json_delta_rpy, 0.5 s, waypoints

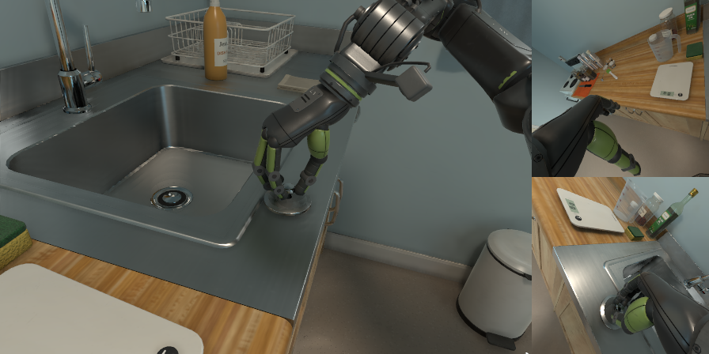R 334 -385 942, 0 0 -100, 97 -25 -1, 12, tips 15 33 124, 21 59 125, 4 62 125, -12 55 122, -27 57 109. L 425 -26 1197, 0 0 -100, -100 0 0, 96, tips 15 12 123, 21 -106 124, 4 -106 125, -13 -107 122, -28 -104 102. Camera 559 -49 1207, -41 -74 -53, -89 45 5

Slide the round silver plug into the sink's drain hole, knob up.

{"right": {"position": {"x": 15.3, "y": -46.0, "z": 44.6}, "rotation": {"roll": 0.1, "pitch": 0.0, "yaw": -9.9}, "grip": 0.00, "thumb": {"thumb_x": 1.1, "thumb_y": 18.1, "thumb_z": -6.1}, "index": {"index_x": -0.7, "index_y": -8.3, "index_z": -4.0}, "middle": {"middle_x": 0.4, "middle_y": -7.2, "middle_z": -3.3}, "ring": {"ring_x": 0.0, "ring_y": -0.1, "ring_z": 0.0}, "little": {"little_x": -0.6, "little_y": 0.0, "little_z": -0.1}}, "left": {"position": {"x": 0.1, "y": 0.1, "z": -0.1}}}
